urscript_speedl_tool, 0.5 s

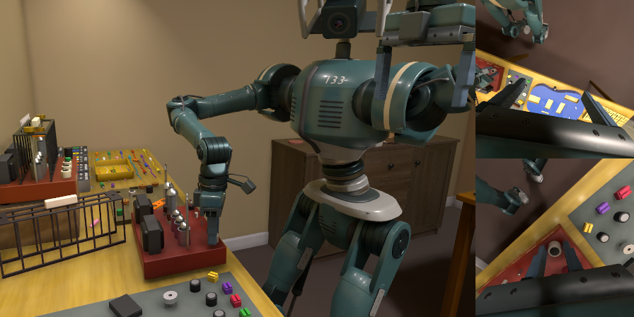R -49 380 734, 0 100 0, -6 0 -100, 33. L 273 28 519, 0 100 0, 56 0 -83, 110. Base. Camera 437, 1 25 97, 100 -2 0

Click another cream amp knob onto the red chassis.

speedl(in_tool([-0.003, -0.005, -0.043, 0.00, 0.00, 0.02]), a=5) # right
rq_move(178) # right
speedl(in_tool([0.000, 0.000, 0.000, 0.00, 0.00, 0.00]), a=5) # left
rq_move(0) # left
set_base([0.000, 0.000, 0.000])
